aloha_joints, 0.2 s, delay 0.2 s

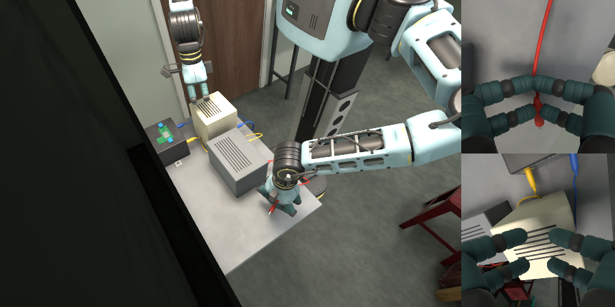R joints 104 24 -112 99 -78 63 -4, 461 -19 174, 4 16 -99, -26 -95 -17, 19, tips 19 -18 109, 19 18 109, -19 17 109, -19 -17 109. L joints 85 72 -117 109 80 -62 -31, 391 334 30, -4 -2 -100, -34 94 0, 0, tips 19 0 108, 19 -10 109, -19 -10 108, -19 9 109. Torso joints 788. Base. Camera 627 531 662, -25 -54 -81, -88 48 -4
[1.486, 1.250, -2.038, 1.900, 1.388, -1.085, -0.532, 0.00, 0.019, 0.000, 0.108, 0.019, -0.010, 0.109, -0.019, -0.010, 0.108, -0.019, 0.009, 0.109, 1.816, 0.415, -1.954, 1.724, -1.366, 1.095, -0.071, 0.17, 0.019, -0.018, 0.109, 0.019, 0.018, 0.109, -0.019, 0.017, 0.109, -0.019, -0.017, 0.109, 0.788, 0.000, 0.000, 0.000]

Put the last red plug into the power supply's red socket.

[1.517, 1.471, -2.028, 2.321, 1.245, -1.294, -0.494, 0.00, 0.019, -0.012, 0.094, 0.019, 0.003, 0.100, -0.019, 0.009, 0.091, -0.019, -0.010, 0.091, 1.813, 0.414, -1.954, 1.719, -1.366, 1.094, -0.075, 0.17, 0.019, -0.017, 0.109, 0.019, 0.017, 0.109, -0.019, 0.017, 0.109, -0.019, -0.017, 0.109, 0.789, 0.000, 0.000, 0.000]
